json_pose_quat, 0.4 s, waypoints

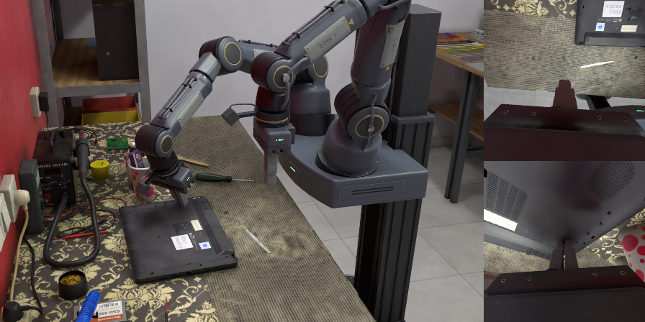R 485 76 37, -30 -30 -90, 71 -71 0, 3. L 340 384 233, 0 1 -100, 0 -100 -1, 0. Base. Camera 653 1405 747, -22 -89 -41, -97 24 1
{"right": {"position": [0.485, 0.076, 0.037], "rotation": [0.081, 0.901, 0.374, -0.203], "gripper": 0.003}, "left": {"position": [0.340, 0.384, 0.233], "rotation": [0.003, -1.000, 0.001, 0.001], "gripper": 0.000}, "base": [0.000, 0.000, 0.000]}

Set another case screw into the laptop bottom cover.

{"right": {"position": [0.484, 0.076, 0.037], "rotation": [0.082, 0.901, 0.374, -0.203], "gripper": 0.018}}
